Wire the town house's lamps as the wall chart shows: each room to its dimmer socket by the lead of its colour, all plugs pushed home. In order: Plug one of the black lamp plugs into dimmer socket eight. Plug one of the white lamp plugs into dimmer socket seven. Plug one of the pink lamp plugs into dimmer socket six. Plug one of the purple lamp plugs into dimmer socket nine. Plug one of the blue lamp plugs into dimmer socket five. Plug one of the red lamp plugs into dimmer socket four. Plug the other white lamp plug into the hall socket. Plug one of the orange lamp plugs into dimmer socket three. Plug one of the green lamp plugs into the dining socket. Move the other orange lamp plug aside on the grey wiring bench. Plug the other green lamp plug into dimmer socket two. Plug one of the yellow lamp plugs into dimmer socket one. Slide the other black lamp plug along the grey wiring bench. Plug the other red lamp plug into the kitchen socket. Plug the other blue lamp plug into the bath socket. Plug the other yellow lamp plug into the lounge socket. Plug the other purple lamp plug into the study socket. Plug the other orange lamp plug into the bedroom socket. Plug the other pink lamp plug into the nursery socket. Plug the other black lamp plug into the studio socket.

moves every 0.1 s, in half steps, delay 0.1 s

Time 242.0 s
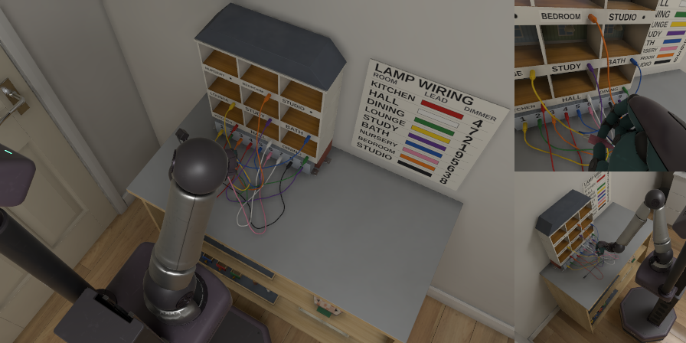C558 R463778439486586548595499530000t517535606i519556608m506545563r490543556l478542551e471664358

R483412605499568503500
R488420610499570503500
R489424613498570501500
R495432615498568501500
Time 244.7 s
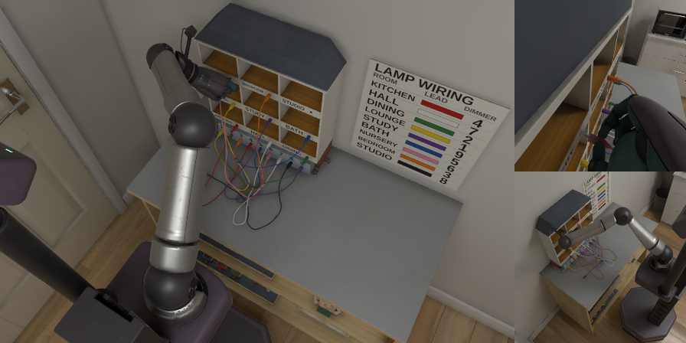C558 R469756487525587543587500450000t518535606i519556608m506545562r490543556l477542550e461687397

hold
hold
Rt501510495i502490494
Rt502513493i503487492m500500501
R504494498t502515491i503485490
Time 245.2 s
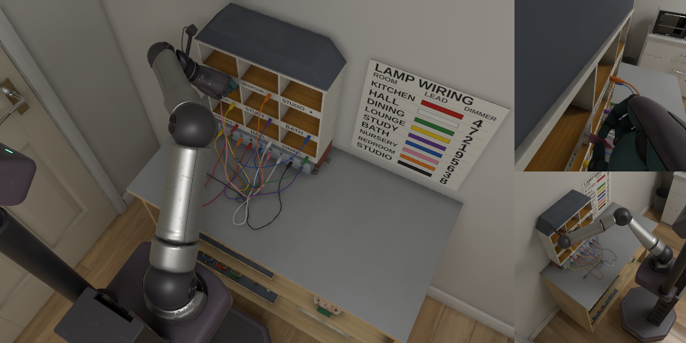C558 R470755488525587543587500450000t518535606i519556608m506545562r490543556l477542550e461688398

R504490498t502517490i504484489
R505490502t502519488i504482487
R506490506
R507494508
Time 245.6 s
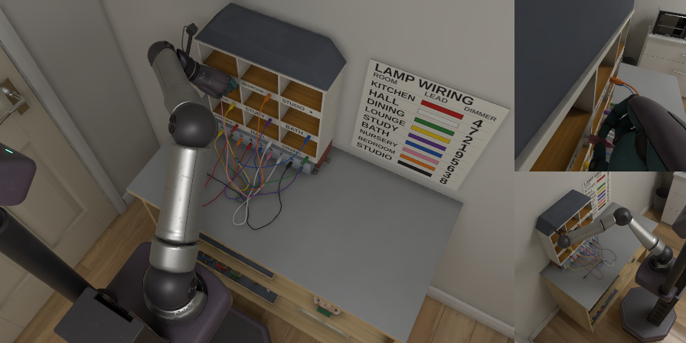C558 R470755488525587543587500450000t517535606i519556608m506545563r490543556l477542550e461688398

R508494510t504518489
R510496510
R511496512
hold
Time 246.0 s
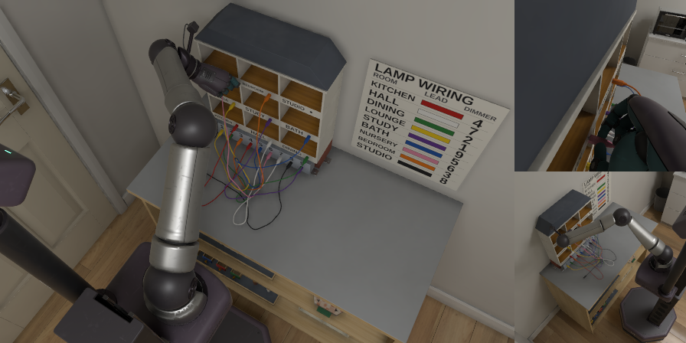C558 R471754489525587543587500450000t516536606i519556608m506545563r490543556l477542550e461689398

hold
R507496505
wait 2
R504496500t502510495i502490494
R503496496t501500500i500499500
Rt500498500i500502500
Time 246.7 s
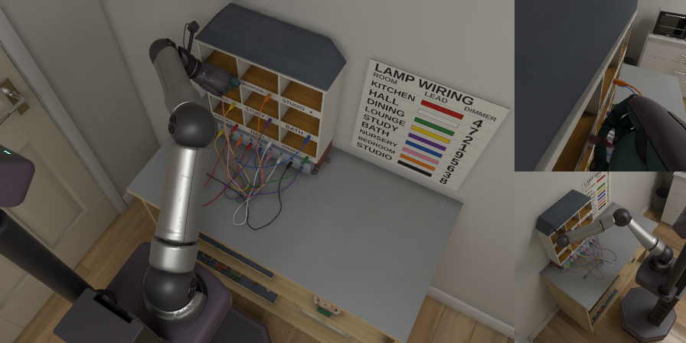C558 R471754489525587543587500450000t516536606i518556608m506545563r490543556l477542550e461689399

R499494494t500496500i499504500
R494480485t500492501i499509499m500499503r500499502l500499501
R484460470t501492501m500499506r501497503l501498505
R472446449500498500500t501498500i499504499m500500506r500498506l501499504
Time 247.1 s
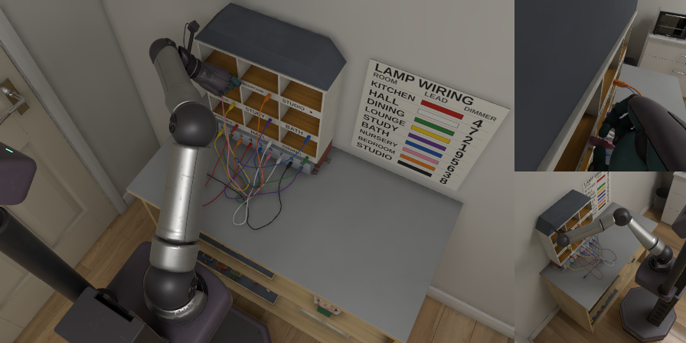C558 R471754489525586543587500450007t516531606i518561608m506545564r490543556l477541551e461688398

R456448433500496500500t501502500m500500506r500499504l501498504
R433484420500484500500i500499500m500500505l501499504
R412524416500472500500r500500502l501499504
R398562415498462501500m500500502r500500502l500501503
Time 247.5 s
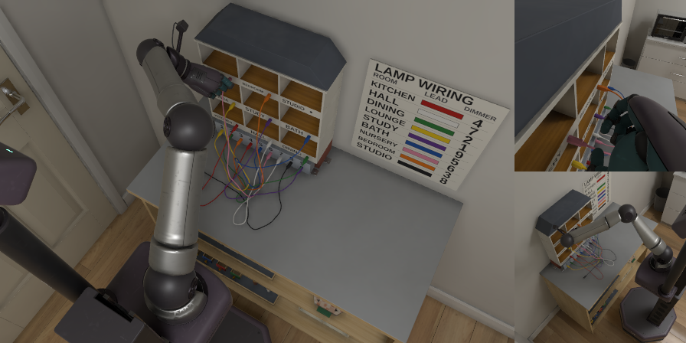C558 R462747478523586545589500454010t517529607i518565608m506544572r490540562l478539557e460678388

R393582418498458501500r500500502l500500502
R397598422498452501500m500500501r500500502
R408610428500448500500r500500502
R429626438498444501500r500500502
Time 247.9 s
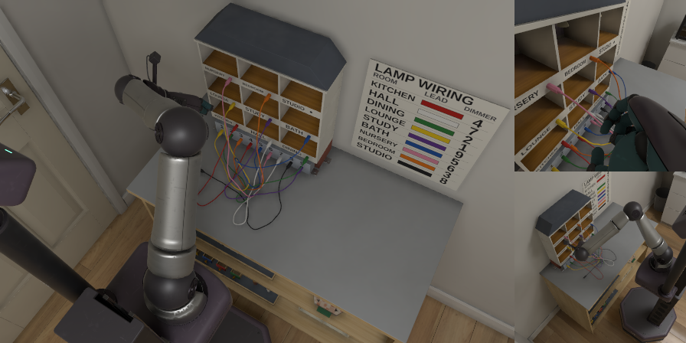C558 R446758467513586549597500474009t517529607i518564608m506544574r490540564l478539559e459674384

R451640449498442501500
R473652460498440501500
R488658466499440503500e521554555
R500652470499442503500e528566560
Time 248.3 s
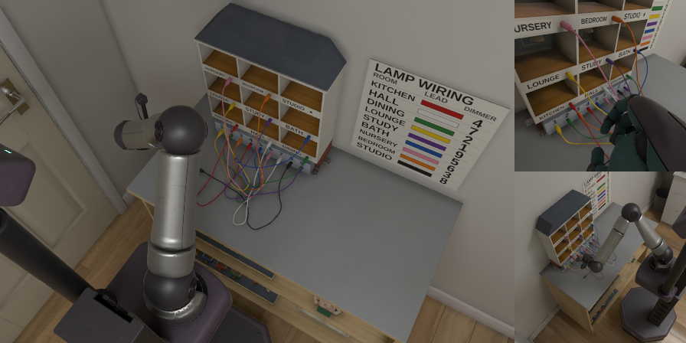C558 R436781459497587550600499507009t517529607i518564608m506544574r490540566l478539560e458677388

R511644474501446502500e534574561
R521628479500452500500e539576554
R531616485500458500500
R535596490500466500500
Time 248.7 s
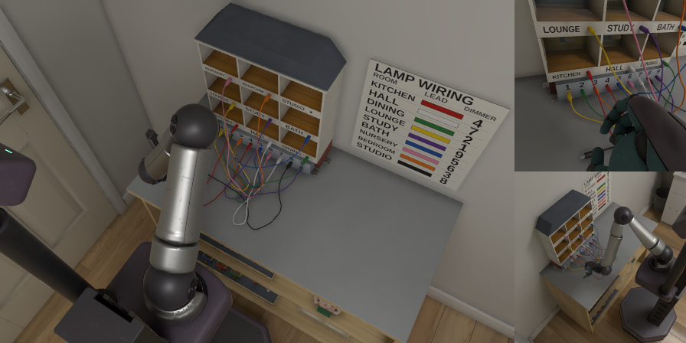C558 R436806454481587546593500538009t517529607i518564608m506544574r490540566l478539560e463689398

R535580492500472500500
R525550495
hold
hold
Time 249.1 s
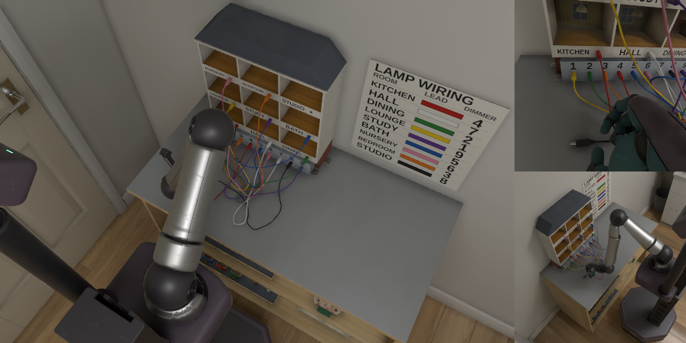C558 R441820453474587542585500553009t517529607i518564608m506544574r490540566l478539560e470699403

hold
hold
hold
R498512513t500499500i500501500
R492526527
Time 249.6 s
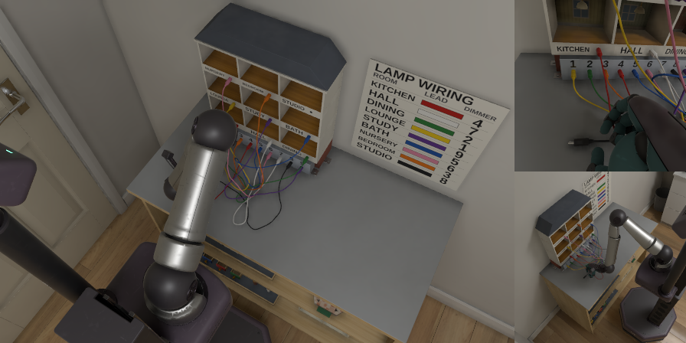C558 R441821453473587542584500554009t517529607i518564608m506544574r490540566l478539560e471700403

R488538536501498502500
R489542534
R494540522
R497534511
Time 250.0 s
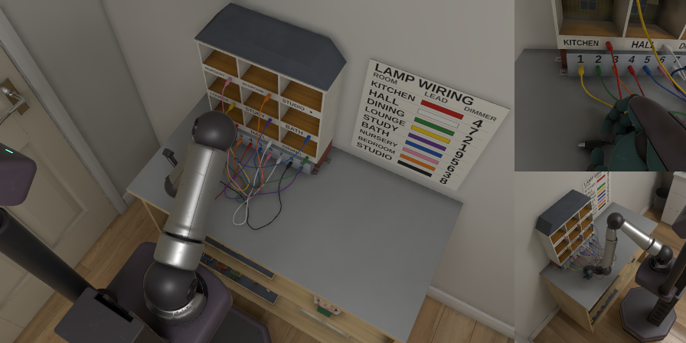C558 R440828459472587542584500555011t517529607i518565608m506544574r490540566l478539560e470706407

R499522503
hold
hold
hold
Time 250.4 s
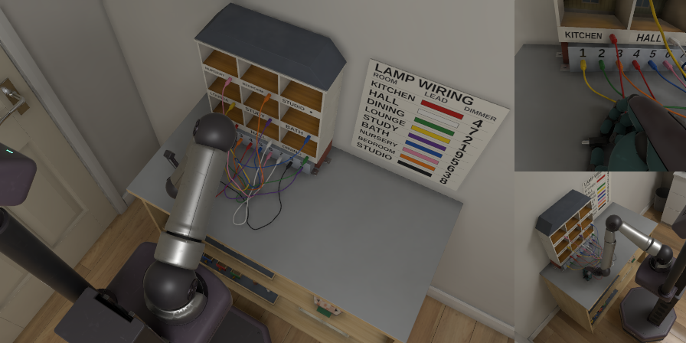C558 R439831460473587542584500555011t517529607i518565608m506544574r490540566l478539560e469710409

R501500497t500505500i500495500
R499498498
Ri501495500
R499496498t500502500i501495500
Ri500495500
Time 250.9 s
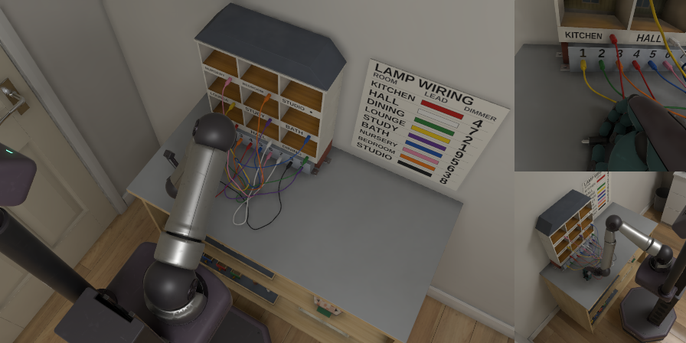C558 R439831460473587542584500555004t517533607i518561608m506544574r490540566l478539560e469710409

R501494497t500499500i500499500
R501484497t501506496i501492496m500500499r500500499l501501499
R501470497t502515492i503486491m500500497r500500497l501500497
R501460497t503520489i504482488l501500497
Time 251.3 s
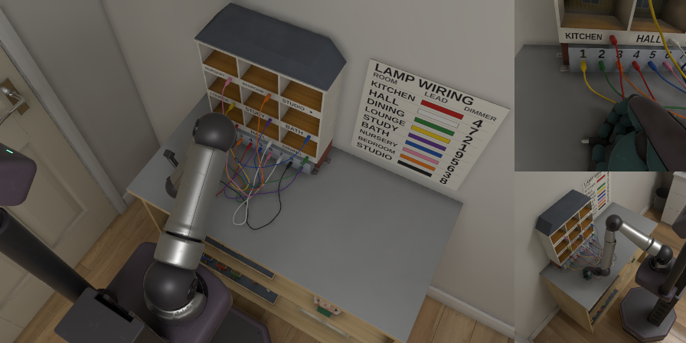C558 R439830460472587542584500555002t517534606i518557608m506544574r490540566l479539559e469709408

R501458497t502519489i504482488m500500497r500500497l501500497
R501470497t501517490i503483490m500500497r500500497l501500497
Rt501513493i503487493m500500497
Rt500508496i502491495m500500497r500500497l500500498
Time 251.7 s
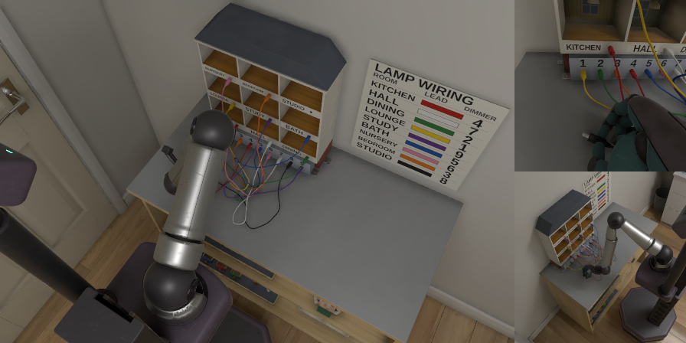C558 R439824460472586542584500555000t518536606i519556608m507544569r490540561l479539555e469703406

Rt500508495m500500497l500500498
Rm500500497r500501497l500500498
Rm500500497l500501498
hold
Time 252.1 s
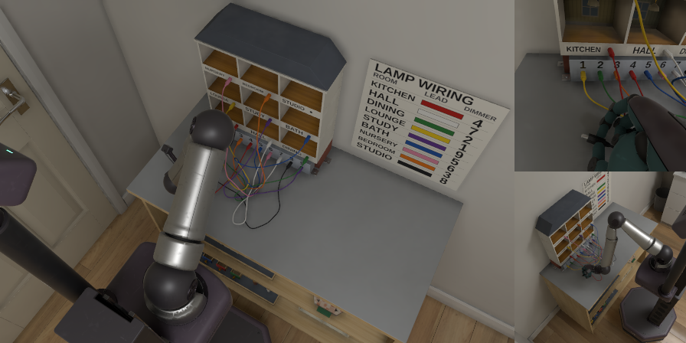C558 R439824460472586542584500555000t518535606i520556608m507544565r490540558l479539553e469703405

R485496490500506500500m500501498r500501498l500501499
R458496478500516500500
R426494461500526500500
R403494448500536500500r499502499l500501500
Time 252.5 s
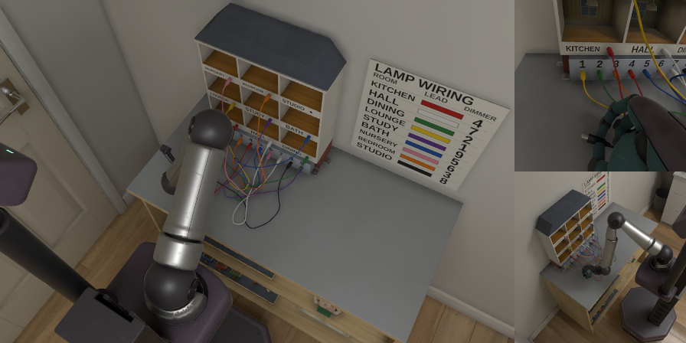C558 R437823459474586543585500552000t518535606i520556608m507545563r490541556l479540551e467703406

R392486436500542500500t501510495i500490494e407526531
R387478423500546500500t501512494i500488493e403526526
R391458407499550498500t502514492i502486491e406514515
R402434397499554498500t502516491i502484489
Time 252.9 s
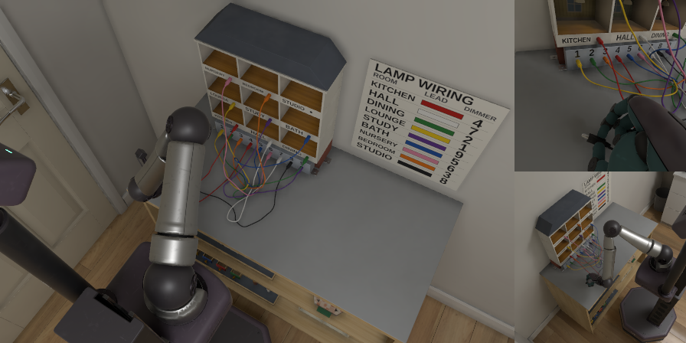C558 R421822450483586548595501532000t518535606i520556608m507545563r490543556l478541551e453706411

R438406404500554500500t503518489i500483488
R490380428500548500500t503519488i503482487
R542364461500542500500
R578358484500534500500
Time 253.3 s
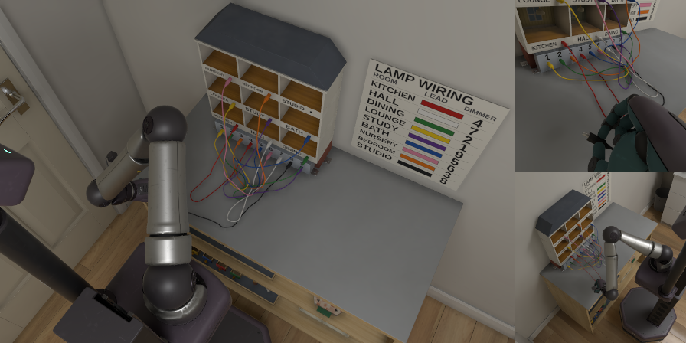C558 R410805434500586550600500500000t518536606i519556608m507545563r490543556l478541551e445698407

R600362495500530500500e591394413
R614368496500526500500e594398398
R627384489500524500500e592406385
R640402480500522500500
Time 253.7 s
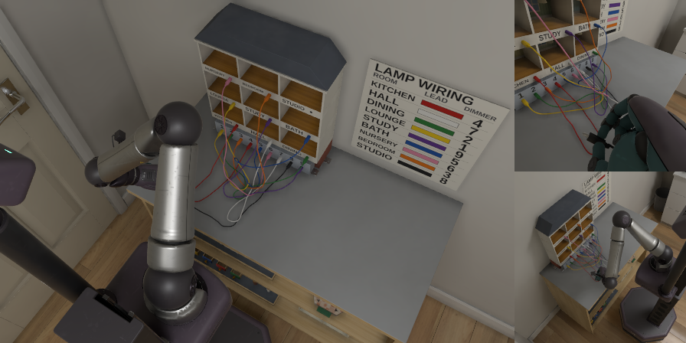C558 R427783433508587550599501483000t518535606i519556608m507545563r490543556l478541551e460680391

R648420471499520498500
R655432462499520498500t502515491i503485490m500500499l500501499
R656438460499518498500t501511494i502489493m500501498r500501499
R658442459500518500500t501509495i502491494m500501499
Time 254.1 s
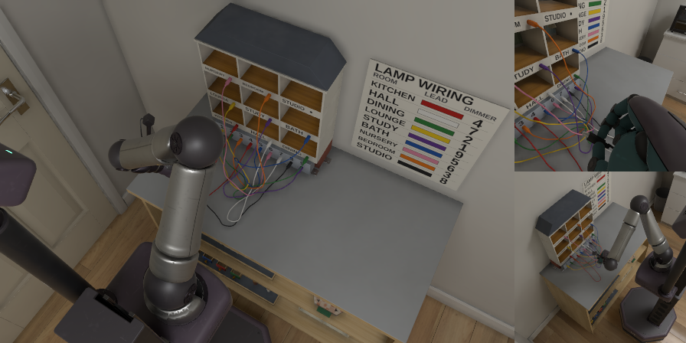C558 R448771429513587548596501473000t518535606i519556608m507545563r490543556l478542551e469670373

R660444467500516500500e489450355
R661448477502516499500e480464381
R664454499501514497500e492482420
R662460525501510497500t501510495i501490493m500499501r500499500e519500460
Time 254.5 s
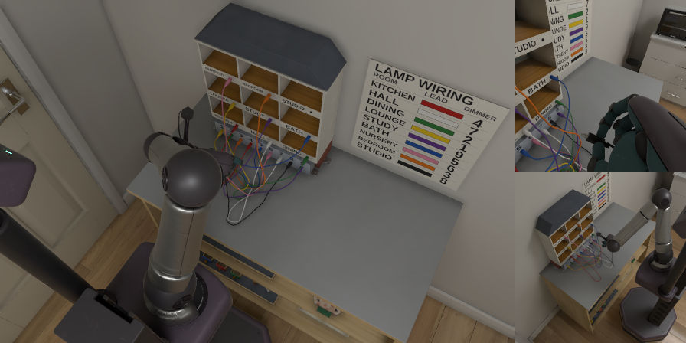C558 R475762424517587547593501464001t519535606i520556609m507546562r490544555l478542550e468661348

R660464546499508498500t501512494i501488492e551516493
R658468563500506500500t501514492i500486490
R649476571500508500500t502516490i500485489
R634484577502510499500t503518489i503483488
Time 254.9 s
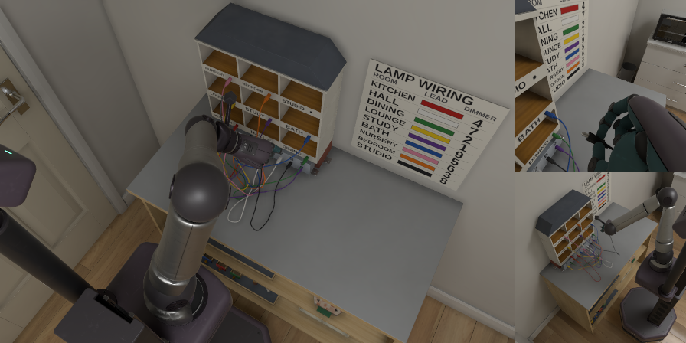C558 R501755430520587545591500459000t518535606i520556608m507545563r490543555l478542550e474662344

R609496577501514497500t503519488i504482487
R580504575501518497500
R551508559501518497500i504482487
R525506537
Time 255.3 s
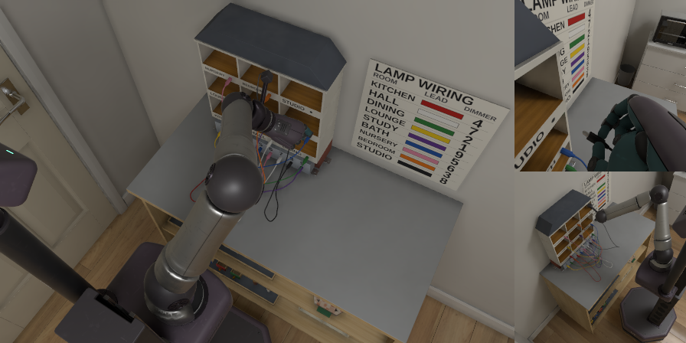C558 R522754443523587544588500453000t519536606i519556608m507545563r490543555l478542550e487670353

Rt501515491i503485490
Rt501511494i502489493m500501499r500501499
Rt501508496i502491495r500501500
Ri501491494
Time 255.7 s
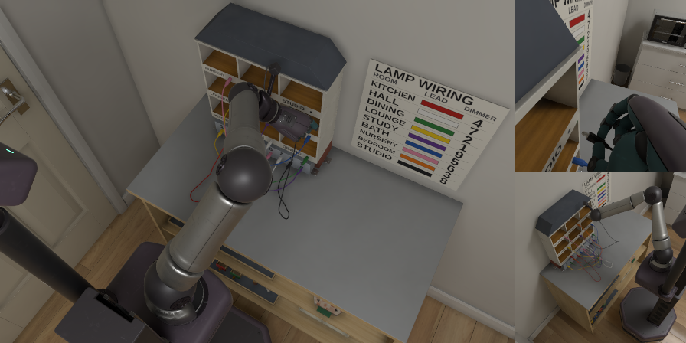C558 R525755448526587543586500448000t519536606i520556608m507545562r490543555l478542550e489673358

hold
hold
hold
R497500499
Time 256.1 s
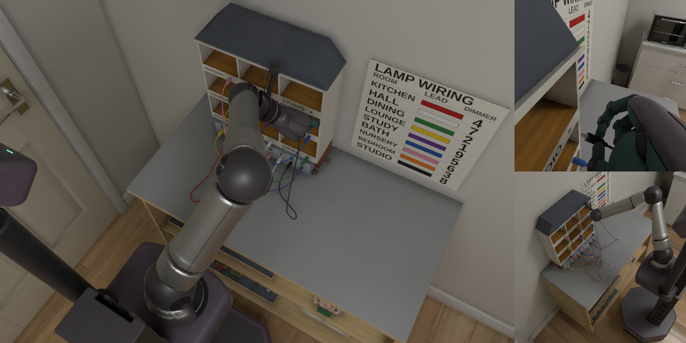C558 R525755448526587543586500448001t519535606i522556609m507546562r490544555l478542550e489673358

hold
hold
hold
hold
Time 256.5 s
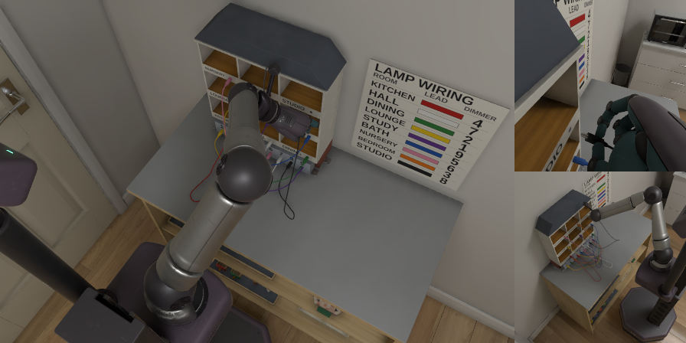C558 R525755448526587543586500448001t519535607i522556609m507546562r490544555l478542550e489674359

hold
hold
hold
R505506504500508500500
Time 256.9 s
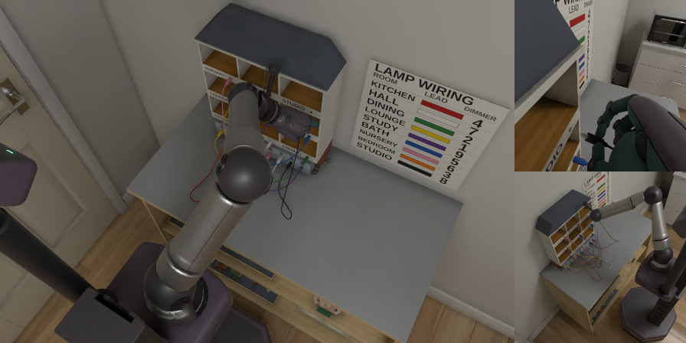C558 R525755448526587543586500448001t519535607i522556608m507546562r490544555l478542550e489674359

R510512510500518500500
R513516516500520500500
R513514516500518500500
R510506515t502509495i498490493m500499501
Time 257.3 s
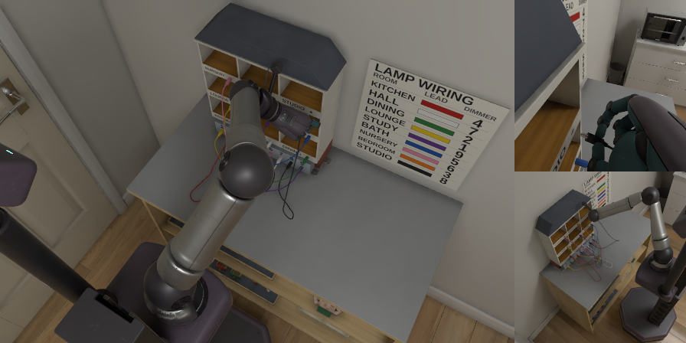C558 R526757450529587540581500441001t519535607i522556608m507546562r490544555l478542550e491677364

R509502511500506500500
R507498508i501491494
Ri502492495
Rt501510495i502491495
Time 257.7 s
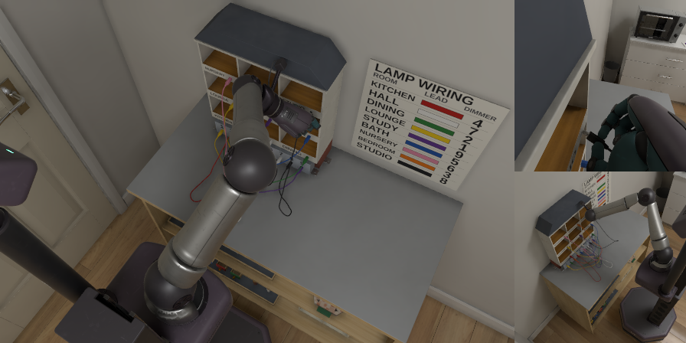C558 R528758452531587539579500438000t520535606i519556608m507545563r490544555l478542550e492679366

Rt501512494i502489493l501500501
Rt501514492i502487491
Rt502516491i502485490
Rt502518490i501483488
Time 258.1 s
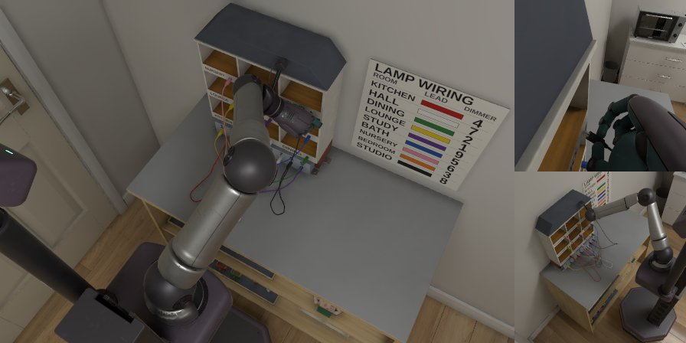C558 R528758452531587539579500438000t519535606i521556608m507545563r490544555l478542551e492679366

Rt503519488i503482487r500499500
hold
hold
hold
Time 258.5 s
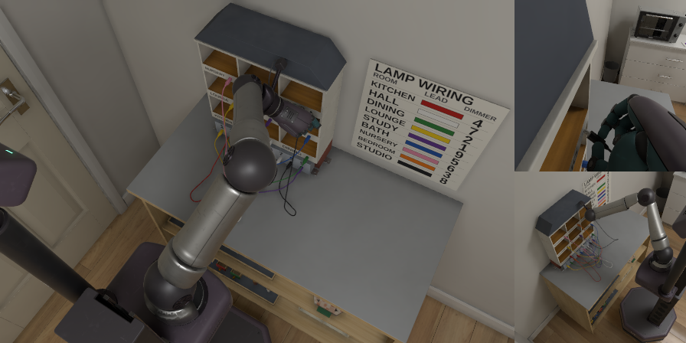C558 R528757452531587539579500438000t520535606i519555608m507545563r490543556l478542551e492679367

hold
hold
hold
hold
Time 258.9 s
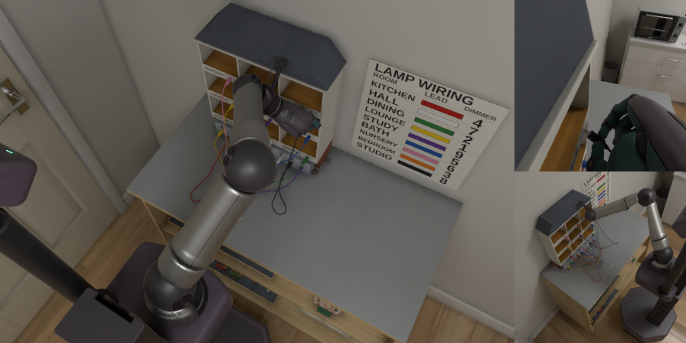C558 R528758452531587539579500438000t520536606i519555608m507545563r490543556l478542551e492679367

hold
hold
hold
hold
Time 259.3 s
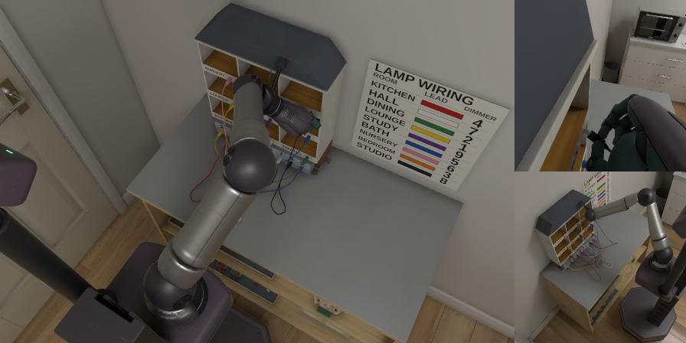C558 R528758452531587539579500438000t520536606i519555608m507545563r490543556l478542551e492679367

hold
hold
Rt500518490
hold
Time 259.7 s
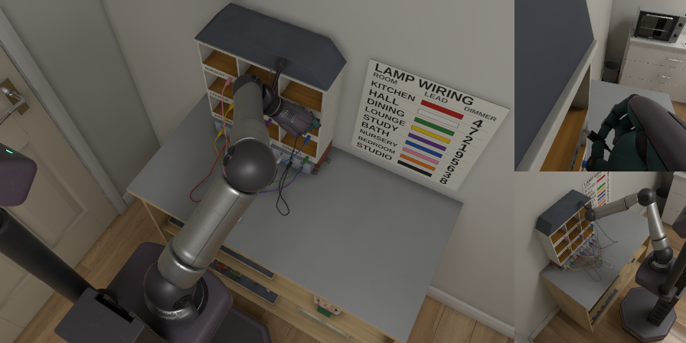C558 R528758452531587539579500438000t521536605i519555608m507545563r490543556l478542551e492679367

hold
R497500495
R495498491
R495498491
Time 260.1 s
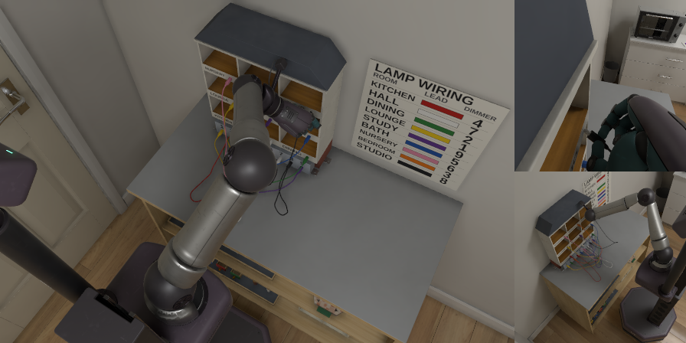C558 R528757452531587539579500438000t520536606i519556608m507545563r490543556l478542551e492679367

R496496493
R498496496
R501496502
R502498504
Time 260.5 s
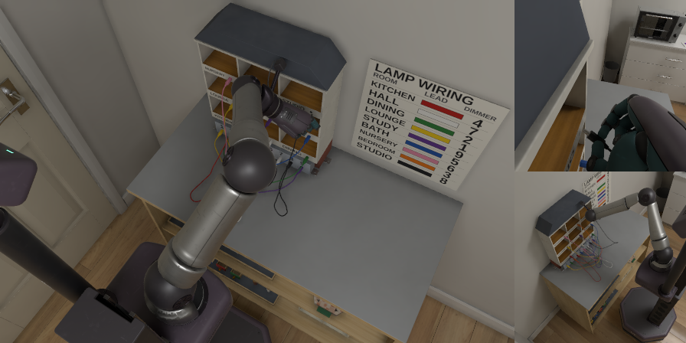C558 R527757451531587539579500438000t520536606i519556608m507545563r490543556l478542551e491678366

R502498504
Ri505481486
R502498499
hold
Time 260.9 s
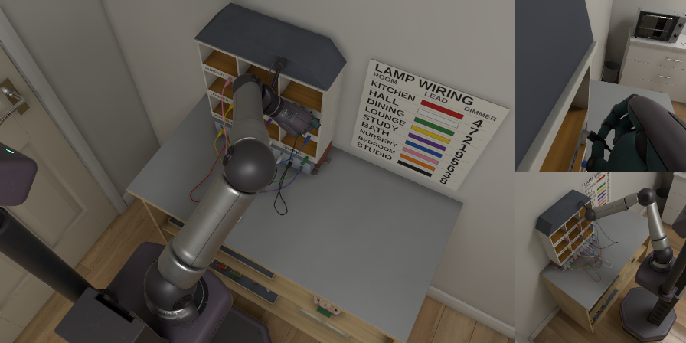C558 R528757452531587539579500438000t520536606i519556608m507545563r490543556l478542551e492679366

hold
hold
R497498495
R495500491
R497502490
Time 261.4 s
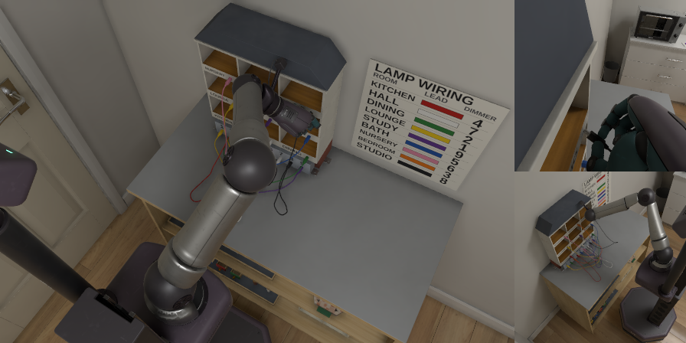C558 R528757452531587539579500438000t520536606i519556608m507545563r490543556l478542551e492679366

R500504491t499516491i504483487
R503504496t498512494i503486490m500501499r500501499l500500499
R504502500t497507496i502490493
R504500503
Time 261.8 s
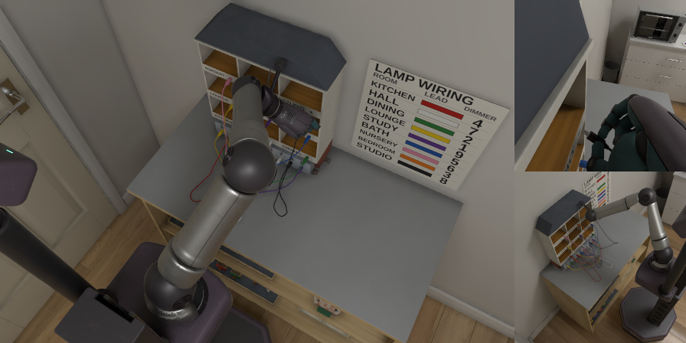C558 R527758451531587539579500438000t519536606i519556608m507545562r490543556l478542551e492678366

R502498504
R501498502m500499501l500500501
hold
hold
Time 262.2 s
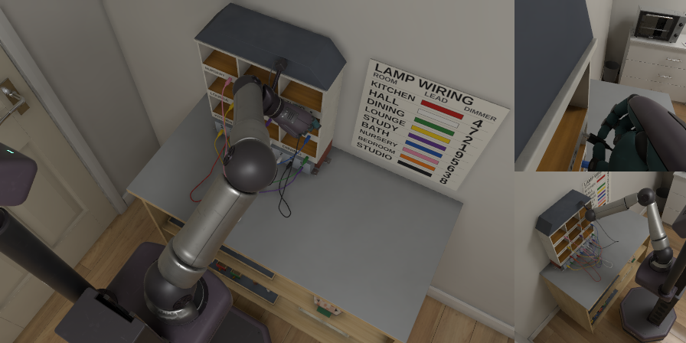C558 R528758452531587539579500438001t518535606i519556608m507546562r490544555l478542550e492679366

hold
hold
hold
hold
